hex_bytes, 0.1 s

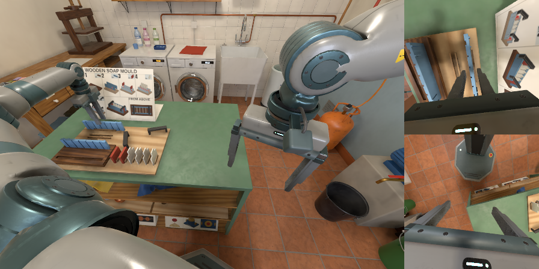R 138 320 194, 0 100 0, -88 0 47, 128. L -550 504 626, 0 100 0, 7 0 100, 34. Camera 1438, 0 70 71, 100 0 0

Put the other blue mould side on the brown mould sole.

8008008008008008000008057FE858800800800BBA
